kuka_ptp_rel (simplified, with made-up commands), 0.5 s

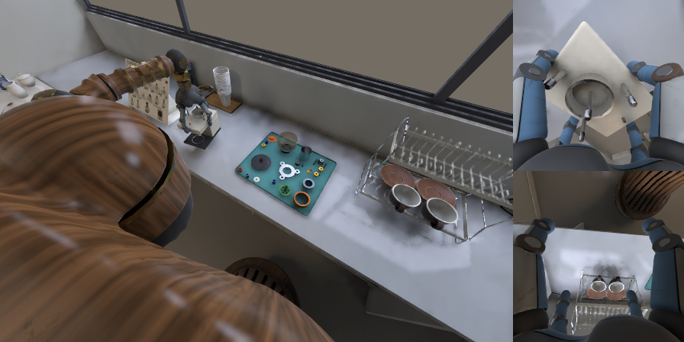R joints 102 97 -62 134 115 -104 -16, 366 -467 1303, 0 0 -100, 61 79 0, 195, tips 0 -110 179, 109 0 179, 0 109 179, -109 0 179. L joints 91 87 -93 90 87 -87 102, 526 742 1051, -1 0 -100, 22 -97 0, 129, tips 0 80 180, 102 2 181, -1 -68 179, -93 3 180. Torso joints 414. Base. Camera 95 47 1647, 47 33 -82, 57 -82 0

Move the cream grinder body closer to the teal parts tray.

R: PTP_REL {A1 0.11, A2 0.16, A3 0.36, A4 0.01, A5 0.34, A6 -0.08, A7 0.03}
L: PTP_REL {A1 -7.74, A2 0.06, A3 0.61, A4 -2.13, A5 -0.06, A6 -0.35, A7 -1.77}
L: GRIP(114.4)
SET_torso({t1 -2.0})
